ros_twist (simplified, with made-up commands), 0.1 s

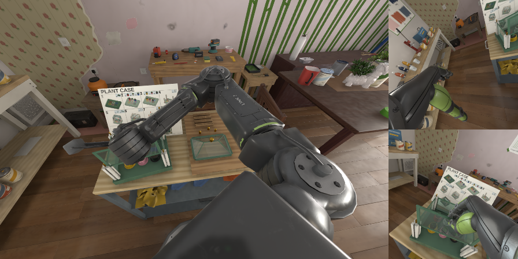R 450 -24 242, 29 24 -93, 90 -39 19, 0, tips 15 42 123, 23 54 125, 6 53 125, -10 43 56, -22 42 51. L 279 426 344, 0 0 -100, -100 0 0, 96, tips 15 12 123, 21 -106 124, 4 -106 125, -13 -107 122, -28 -104 102. Base. Head -39 48. Camera 83 -47 626, 53 -42 -74, -63 -78 0

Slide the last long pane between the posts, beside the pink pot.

right_twist: {linear: {x: -0.015, y: -0.014, z: -0.019}, angular: {x: 0.06, y: -0.01, z: 0.01}}
right_gripper: {position: 0.000}
right_thumb: {thumb_x: 0.000, thumb_y: 0.000, thumb_z: 0.000}
right_index: {index_x: 0.000, index_y: 0.000, index_z: 0.000}
right_middle: {middle_x: 0.000, middle_y: 0.000, middle_z: 0.000}
right_ring: {ring_x: 0.000, ring_y: 0.000, ring_z: 0.000}
right_little: {little_x: 0.000, little_y: 0.000, little_z: 0.000}
left_twist: {linear: {x: 0.000, y: 0.000, z: 0.000}, angular: {x: 0.00, y: 0.00, z: 0.00}}
left_gripper: {position: 0.096}
left_thumb: {thumb_x: 0.000, thumb_y: 0.000, thumb_z: 0.000}
left_index: {index_x: 0.000, index_y: 0.000, index_z: 0.000}
left_middle: {middle_x: 0.000, middle_y: 0.000, middle_z: 0.000}
left_ring: {ring_x: 0.000, ring_y: 0.000, ring_z: 0.000}
left_little: {little_x: 0.000, little_y: 0.000, little_z: 0.000}
cmd_vel: {linear: {x: 0.000, y: 0.000}, angular: {z: 0.00}}
head: {pan: 0.00, tilt: 0.00}
